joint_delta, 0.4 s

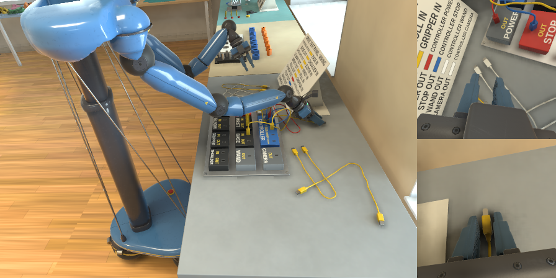R joints -5 40 50 -23 -47 -147, 814 -220 20, 71 -23 -67, -32 -95 0, 25. L joints 5 32 101 37 -112 -89, 620 140 180, 27 -53 -80, -91 12 -40, 25. Torso joints 617. Base. Camera 80 -1185 807, 17 78 -60, 96 -27 -9

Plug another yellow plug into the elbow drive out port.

R500500499500501501475 B500500500
